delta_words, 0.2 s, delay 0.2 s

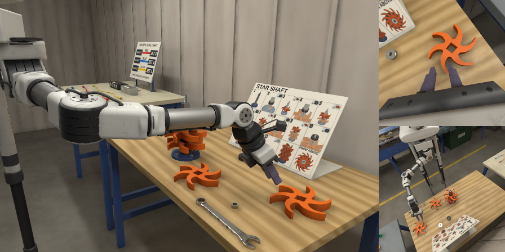R 234 368 729, 51 85 13, 26 0 -97, 29. Base. Camera 446, 0 29 96, 100 0 0

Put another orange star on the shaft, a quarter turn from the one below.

R right 14 down 43 away 3 cw 1
